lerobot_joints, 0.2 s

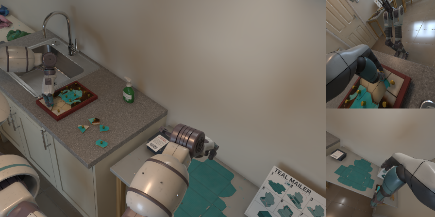R joints 29 106 17 100 101 -73 15, 606 -571 1355, 0 0 -100, 100 0 0, 119, tips 21 -14 152, 30 130 154, 6 130 155. L joints 111 74 -99 95 125 -87 -104, 563 452 962, -1 0 -100, 52 86 0, 0, tips 22 -42 154, 25 -71 155, 9 -55 86. Torso joints 476. Base. Camera -73 -968 2286, 57 49 -66, 71 -70 10
{"right_j1.pos": 28.7, "right_j2.pos": 105.6, "right_j3.pos": 17.5, "right_j4.pos": 100.3, "right_j5.pos": 100.9, "right_j6.pos": -73.2, "right_j7.pos": 15.2, "right_grip.pos": 100, "right_thumb_x.pos": 21.3, "right_thumb_y.pos": -13.6, "right_thumb_z.pos": 151.9, "right_index_x.pos": 29.9, "right_index_y.pos": 129.6, "right_index_z.pos": 153.6, "right_middle_x.pos": 5.8, "right_middle_y.pos": 130.3, "right_middle_z.pos": 154.5, "left_j1.pos": 111.3, "left_j2.pos": 74.2, "left_j3.pos": -99.2, "left_j4.pos": 95.2, "left_j5.pos": 124.7, "left_j6.pos": -87.3, "left_j7.pos": -104.4, "left_grip.pos": 0, "left_thumb_x.pos": 22.1, "left_thumb_y.pos": -42.3, "left_thumb_z.pos": 153.8, "left_index_x.pos": 24.7, "left_index_y.pos": -70.7, "left_index_z.pos": 155.5, "left_middle_x.pos": 8.8, "left_middle_y.pos": -54.9, "left_middle_z.pos": 85.8, "t1.pos": 476.3, "forward.pos": 0.0, "left.pos": 0.0, "turn_left.pos": 0.0}

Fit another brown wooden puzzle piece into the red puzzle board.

{"right_j1.pos": 28.7, "right_j2.pos": 105.6, "right_j3.pos": 17.5, "right_j4.pos": 100.3, "right_j5.pos": 100.9, "right_j6.pos": -73.2, "right_j7.pos": 15.2, "right_grip.pos": 100, "right_thumb_x.pos": 21.2, "right_thumb_y.pos": -13.5, "right_thumb_z.pos": 151.9, "right_index_x.pos": 30.0, "right_index_y.pos": 129.5, "right_index_z.pos": 153.6, "right_middle_x.pos": 5.7, "right_middle_y.pos": 130.2, "right_middle_z.pos": 154.5, "left_j1.pos": 111.1, "left_j2.pos": 74.2, "left_j3.pos": -99.2, "left_j4.pos": 95.2, "left_j5.pos": 124.7, "left_j6.pos": -87.2, "left_j7.pos": -104.5, "left_grip.pos": 0, "left_thumb_x.pos": 21.7, "left_thumb_y.pos": -42.9, "left_thumb_z.pos": 153.3, "left_index_x.pos": 24.7, "left_index_y.pos": -69.2, "left_index_z.pos": 154.9, "left_middle_x.pos": 8.8, "left_middle_y.pos": -54.9, "left_middle_z.pos": 85.7, "t1.pos": 476.3, "forward.pos": 0.1, "left.pos": 0.0, "turn_left.pos": 0.0}
